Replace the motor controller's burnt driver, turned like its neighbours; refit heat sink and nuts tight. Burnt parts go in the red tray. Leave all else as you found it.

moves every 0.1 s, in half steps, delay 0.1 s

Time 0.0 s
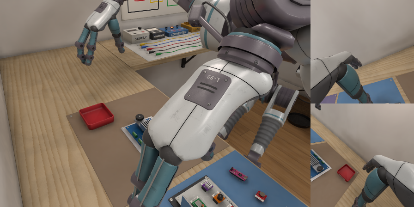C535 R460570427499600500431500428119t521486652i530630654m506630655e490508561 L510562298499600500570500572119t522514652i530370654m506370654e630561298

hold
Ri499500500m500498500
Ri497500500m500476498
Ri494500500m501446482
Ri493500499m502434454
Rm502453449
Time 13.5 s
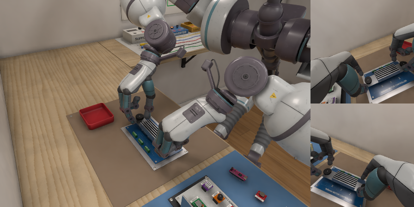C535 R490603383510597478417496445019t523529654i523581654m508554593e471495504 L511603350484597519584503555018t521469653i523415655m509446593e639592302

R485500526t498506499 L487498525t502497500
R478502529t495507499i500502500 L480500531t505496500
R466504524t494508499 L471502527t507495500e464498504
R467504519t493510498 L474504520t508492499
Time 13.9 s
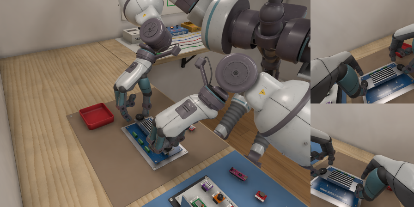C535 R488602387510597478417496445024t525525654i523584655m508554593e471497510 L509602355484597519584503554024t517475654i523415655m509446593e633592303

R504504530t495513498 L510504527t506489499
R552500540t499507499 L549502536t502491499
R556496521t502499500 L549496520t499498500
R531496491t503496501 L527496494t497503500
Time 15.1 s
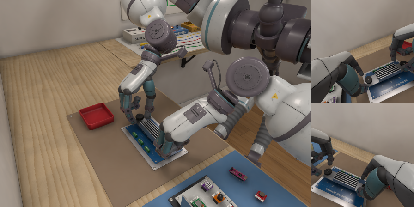C535 R491603382510597478417496445017t522530654i523582655m508554593e471496504 L512603350484597519584503555016t522468653i523417655m509446593e640592302

R485498526t497504499 L486496528
R480500531t494506499i500502500 L480500531t505497500e466498503
R467504526t492507498 L471502527t507496501
R466504522t492510498 L474504520t509493500
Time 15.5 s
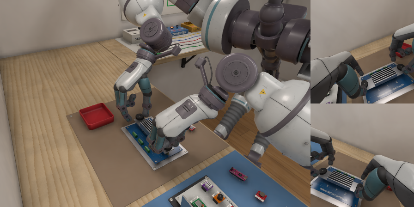C535 R488602387510597478417496445024t525525654i523584655m508554593e471498510 L509602355484597519584503554024t517475653i523416655m509446593e633592302

R504504530t494512498 L508504529t507489499
R551502538t499506499 L547502537t503491499
R556496521t502499500 L549496520t499498500
R531496491t503497501 L529496494t497502500
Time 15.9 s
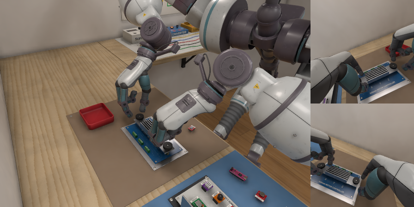C535 R491603394510597477417496445014t518535652i523584655m508554593e471500518 L512603361484597519584504555014t525465653i523416655m509446593e631593303

R514502472t503497501 L513502475t497503500e530490496
R516506470i500498500 L516506468i499501500
R525506474 L527506474
R524504478i500495499 L530506479
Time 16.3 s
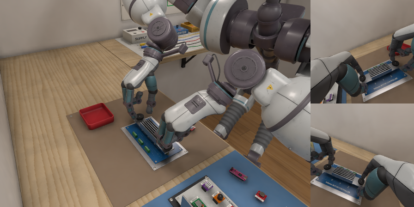C535 R494602389510597477416496445019t521532653i522589655m508554593e472497511 L515602357483597518584504554017t522468653i523414655m509446593e638591302

R489504470i501493499 L491508467i499503499
R451502462i501493499 L448508456i499503499
R451504480i500498500 L446504479i500501500
R475502509i500501500 L472502510
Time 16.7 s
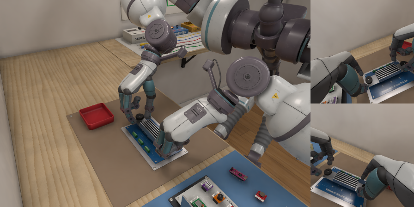C535 R491603382510597478417496445017t522531654i523582655m509554593e471496504 L512602350484597519584503555016t522468653i523416654m509446593e640592302

R486498528e501506534 L486498528e470496502
R478500531t494505499 L481500533
R467502526t492507498 L471500527t507497500
R466504522t492509498 L472504522t509493500
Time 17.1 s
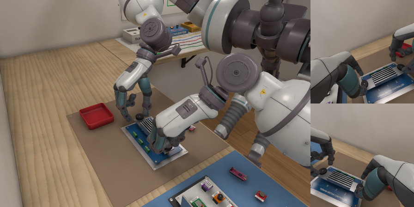C535 R488602387510597478417496445024t526525654i523583655m508554593e471497510 L509602355484597519584503554023t516475653i523416655m509446593e633592302

R504504530t494512498 L508504529t507490499
R551502538t499506499 L547502537t503491499
R556498521t502499500 L549496520t499499500
R531496491t503497501 L527496494t497502500e525492494
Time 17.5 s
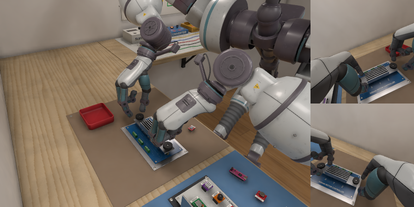C535 R491603394511597477417496445013t518535652i523584655m508554593e472499518 L512603361484597519584504555014t524466653i523416655m509446593e631593303

R514502472i500501500 L513502475
R518506468i500499500 L516506468
R527504474i500497500 L529506473
R524502478i501495500 L532506477
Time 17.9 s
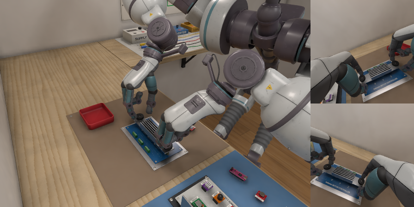C535 R494602389510597477416496445019t521532653i522589655m508554593e472496511 L515602357483597518584504554018t522468653i523412655m509446593e637592302

R488502472i501493499 L491506469i500506499
R451502464i501493499 L448504460i500506499
R451502480i500498500 L446502479i500502499
R475502507i499501500 L471502508i500499500e470494502
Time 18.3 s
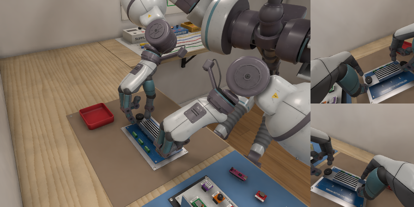C535 R491603383510597478417496445018t522530654i523583655m508554593e472496504 L512602350484597519584503555016t522468653i523417655m509446593e639592302

R485498526 L486498528
R478500529t495507499i500501500 L481500533
R467504526t493507498i500501500 L471502527t507496500
R466506522t493509498 L474504520t509493500
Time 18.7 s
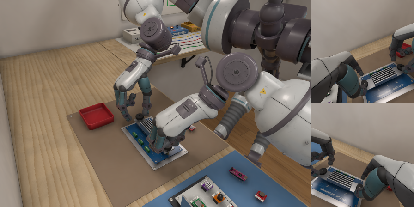C535 R488602387510597478417496445023t526525654i523584655m508554593e471497510 L509602355484597519584503554023t517474653i523416655m509446593e633592302

R504506530t494511497 L508504529t507490499
R551502538t499506499 L547504537t503492499
R556498521t502499500 L549498520t499499500e530496496
R531496491t503497501 L527496494t497502500
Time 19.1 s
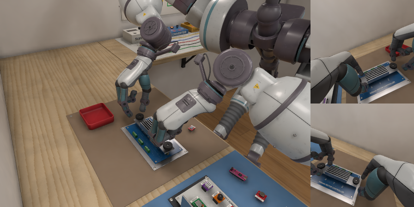C535 R491603394511597477417496445014t519535652i523584655m508554593e471500518 L512603361484597519584504555014t525466653i523416655m509446593e631593303

R514502472t502497501 L513500475
R516506470 L516506468t498502500
R525504474i500497500 L529506473
R524504478i500495499 L530506477i499503500
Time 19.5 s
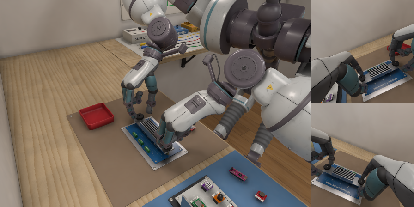C535 R494602389510597477416496445019t521532653i522589655m508554593e472497511 L515602357483597518584504554018t522468653i523413655m509446593e637592302

R489504470i501493499 L491506467
R451502462i501493499 L448506458i500504499
R451502480i500498500 L446504479i500501500
R475502509i500501500 L470502511e469494500
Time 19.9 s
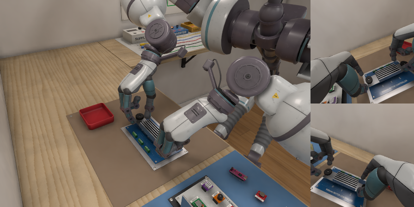C535 R491602382510597478417496445018t522530653i523582654m509554593e471496504 L512602350484597519584503555017t522468653i523417654m509446593e640592302

R485498526e501506534 L486496528i500499500
R478500531t494506499 L482498532
R467504526t493507499 L471502527t506495500
R463506516t493509498 L468504515t505493500
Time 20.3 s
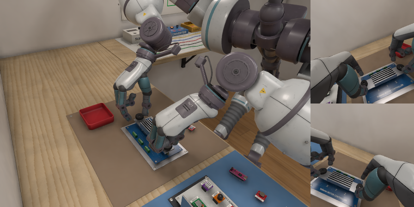C535 R488602387510597478417496445023t524525654i523584654m508554593e472497510 L509602355484597519584503554022t520474654i523416655m509446593e633591302

R472506504t497510498 L478504505t503491499
Rt500504499
R504498499t502499500 Lt499499500
Rt503497501 Lt498501500
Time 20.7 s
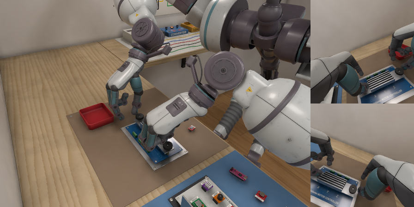C535 R483603388511597478417496445013t519535652i523584654m508554593e471499515 L505602357484597519584503555014t525466653i523416654m509446593e628592303

Rt502497501 Lt496502500
Lt496502500
L500502498t496502500
R500502500 L500502498t496501500
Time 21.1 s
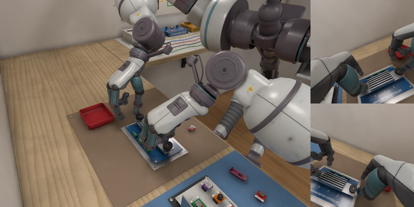C535 R483602389510597478417496445017t521532653i523584654m508554593e471499515 L505602357484597519584504555016t523468653i523416654m509446593e628592303

hold
hold
Lt496500500
hold
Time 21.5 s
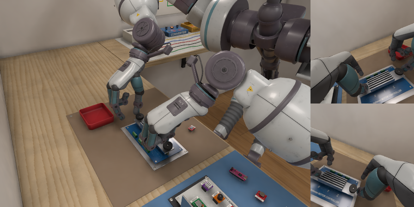C535 R483603389510597478417496445017t521532653i523584654m508554593e471499515 L505602357484597519584504555017t523468653i523416654m509446593e628592303

R517500511 L516500507t496500500
R548500533 L545500529t495500500
R561498534 L556500533
R541498508 L539500510t500500499
